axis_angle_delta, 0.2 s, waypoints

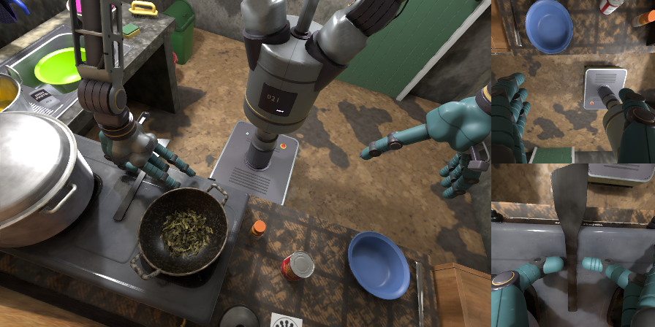R 668 -350 119, -1 3 -100, -8 100 3, 36, tips 0 -34 208, 37 164 207, 0 30 210, -37 164 207. L 481 426 384, 0 0 -100, 0 -100 0, 202, tips 0 120 232, 37 -117 234, 0 -117 234, -37 -117 234. Camera 975 27 877, -54 -6 -84, -32 94 14

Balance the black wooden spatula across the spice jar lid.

right position: 0.0 -0.1 -0.7; rotation: -0.72 -0.27 0.64 0.1; gripper: 3.7; thumb: 0.0 0.0 -0.1; index: 0.0 0.1 0.0; middle: 0.0 0.0 0.0; ring: 0.0 0.1 0.0
left position: 0.0 0.0 0.0; rotation: 0.19 -0.94 0.29 0.1
